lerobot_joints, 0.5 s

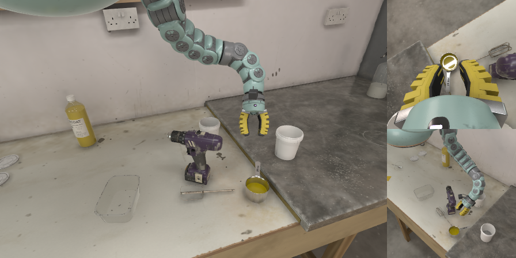R joints 74 4 -16 15 108 29 107, 315 -279 195, -59 -24 -77, -37 93 -1, 29. Torso joints 1010. Camera -262 -395 575, 73 43 -54, 48 -88 -5
{"j1.pos": 73.7, "j2.pos": 4.0, "j3.pos": -16.3, "j4.pos": 14.9, "j5.pos": 108.3, "j6.pos": 28.6, "j7.pos": 107.1, "grip.pos": 34, "t1.pos": 1010.1}

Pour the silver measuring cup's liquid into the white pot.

{"j1.pos": 73.2, "j2.pos": 4.0, "j3.pos": -16.1, "j4.pos": 15.1, "j5.pos": 108.7, "j6.pos": 28.7, "j7.pos": 106.9, "grip.pos": 32, "t1.pos": 957.3}
